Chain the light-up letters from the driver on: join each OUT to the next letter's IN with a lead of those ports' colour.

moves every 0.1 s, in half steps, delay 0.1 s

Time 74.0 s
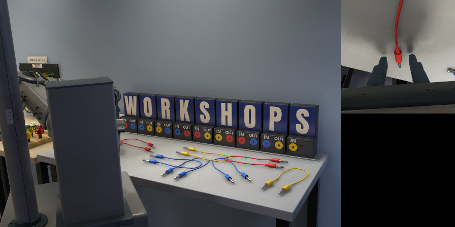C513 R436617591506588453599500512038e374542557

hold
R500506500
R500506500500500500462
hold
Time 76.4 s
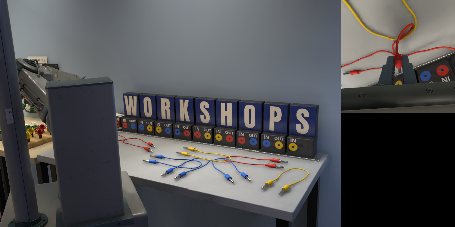C513 R428606646543588521454501589013e376530553

R501514580504428501500
R506514567504442501500
R512514550502462501500
R512512535499480502500
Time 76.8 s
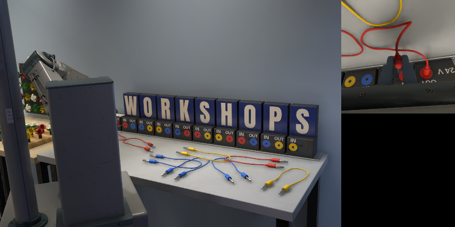C513 R428609661529588538419501559013e387525559

R508508518499492502500
hold
hold
R501500498
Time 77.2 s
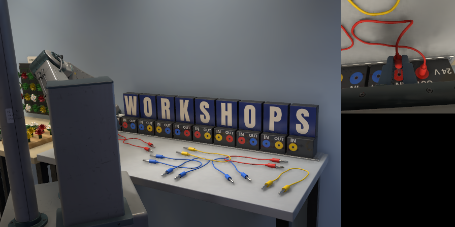C513 R430611664526588540416500554013e392526562

hold
R503502503
R510502508
R514502514
R515500517
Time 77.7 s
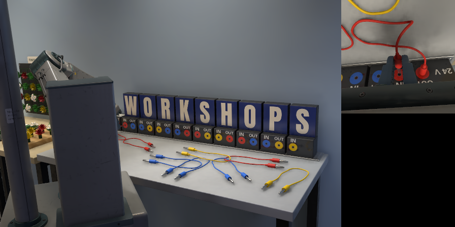C513 R430611665526588540416500554013e393526563

R513500520
R515500523
R516500524
R514498519
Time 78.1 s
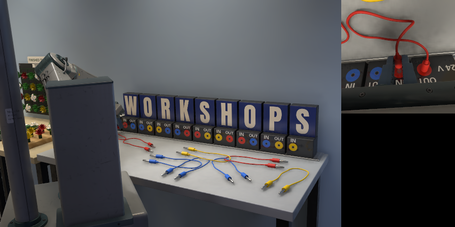C513 R433611669526588539416500554013e396529566

R514498519
R514498519
R514498519
R516498524
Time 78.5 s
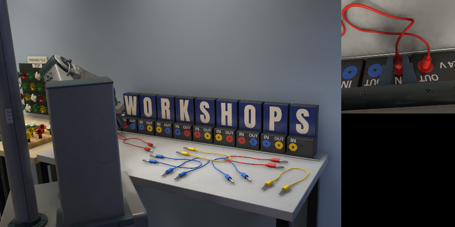C513 R434611671525589538416500554013e398531568

R521498528505500498500
R525498534
R525498536
R519498523
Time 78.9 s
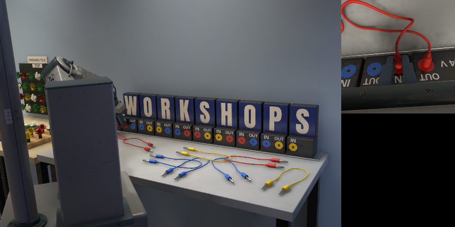C513 R436611673525589538416501554013e400533570

hold
R516496519
hold
R514496519
R508498507
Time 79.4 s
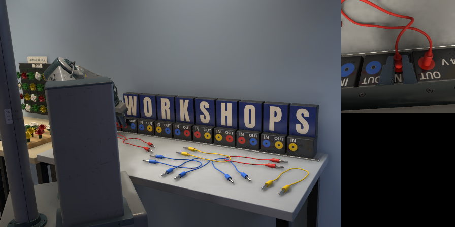C513 R436611674524590537416501554013e401533570

R501498498
R501498496
R500496496
hold
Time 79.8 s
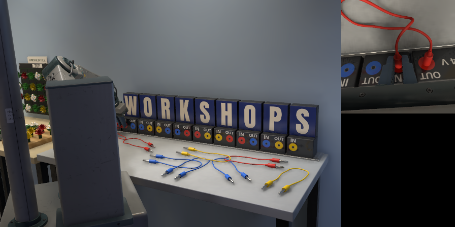C513 R436611674525588539416500554013e400531569

R501496496
R499496497
hold
hold
R501498498500500500500 B500500500
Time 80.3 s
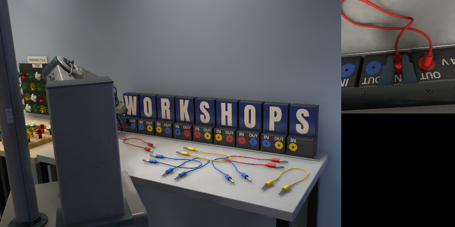C513 R436611674525588539416500554013e400532569

hold
hold
hold
R501498498500500500525
